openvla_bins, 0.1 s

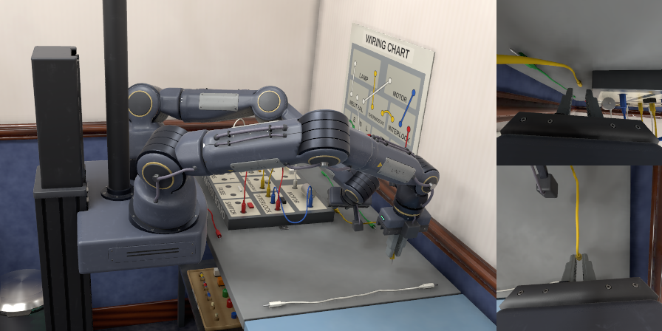R 351 206 1398, -11 83 55, 96 -5 26, 11. L 266 113 1656, -7 28 96, -100 -3 -7, 24. Base. Camera 750, 6 -93 -37

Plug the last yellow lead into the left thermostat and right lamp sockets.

128 128 128 128 128 128 0 128 127 137 128 128 128 56 128 128 128
